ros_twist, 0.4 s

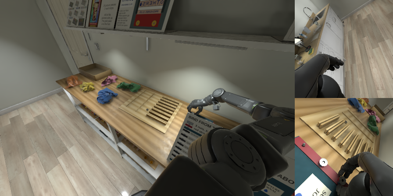R 186 -664 65, 0 0 -100, 94 34 0, 19, tips 14 30 124, 24 63 125, 6 65 125, -9 40 63, -21 39 56. L 275 380 344, 0 0 -100, -87 -50 0, 96, tips 15 12 123, 21 -106 124, 4 -106 125, -13 -107 122, -28 -104 102. Base. Head -43 39. Camera 51 -60 621, 57 -53 -62, -68 -73 0

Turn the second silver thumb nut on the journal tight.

right_twist: {linear: {x: -0.001, y: -0.001, z: -0.001}, angular: {x: 0.01, y: 0.00, z: 1.09}}
right_gripper: {position: 0.013}
right_thumb: {thumb_x: 0.002, thumb_y: 0.009, thumb_z: 0.000}
right_index: {index_x: 0.000, index_y: -0.010, index_z: 0.000}
right_middle: {middle_x: 0.000, middle_y: -0.011, middle_z: 0.000}
right_ring: {ring_x: -0.001, ring_y: 0.000, ring_z: 0.008}
right_little: {little_x: -0.001, little_y: 0.000, little_z: 0.009}
left_twist: {linear: {x: 0.000, y: -0.001, z: 0.000}, angular: {x: 0.00, y: 0.00, z: 0.00}}
left_gripper: {position: 0.096}
left_thumb: {thumb_x: 0.000, thumb_y: 0.000, thumb_z: 0.000}
left_index: {index_x: 0.000, index_y: 0.000, index_z: 0.000}
left_middle: {middle_x: 0.000, middle_y: 0.000, middle_z: 0.000}
left_ring: {ring_x: 0.000, ring_y: 0.000, ring_z: 0.000}
left_little: {little_x: 0.000, little_y: 0.000, little_z: 0.000}
cmd_vel: {linear: {x: 0.000, y: 0.000}, angular: {z: 0.000}}
head: {pan: 0.00, tilt: 0.00}
